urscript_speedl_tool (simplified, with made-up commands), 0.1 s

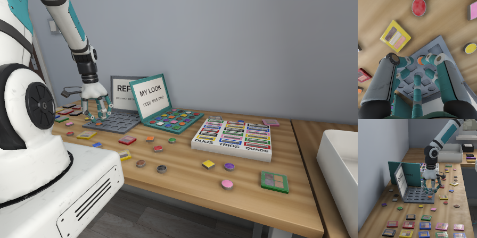R -355 282 738, 0 100 0, 39 0 92, 38, tips 0 -27 146, 26 -9 146, 16 22 146, -16 22 147, -26 -8 147. Base. Camera 333, -2 38 92, 100 4 0

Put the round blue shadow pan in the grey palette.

speedl(in_tool([-0.252, -0.001, -0.039, -0.02, 0.02, 0.14]), a=5)
rq_move(191)
set_thumb([0.000, 0.000, 0.000])
set_index([0.000, 0.000, 0.000])
set_middle([0.000, 0.000, 0.000])
set_ring([0.000, 0.000, 0.000])
set_little([0.000, 0.000, 0.000])
set_base([0.000, 0.000, 0.00])
